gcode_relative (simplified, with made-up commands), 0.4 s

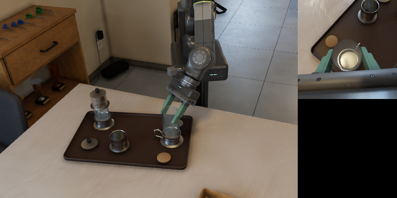R 611 -160 119, 34 -53 -78, -84 -54 0, 57. Camera 1516 -164 822, -82 -6 -57, -1 100 -8

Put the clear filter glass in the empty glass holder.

G91 G1 X0.5 Y-0.2 Z-24.9 A0.1 B0.1 C0.5 S51.4
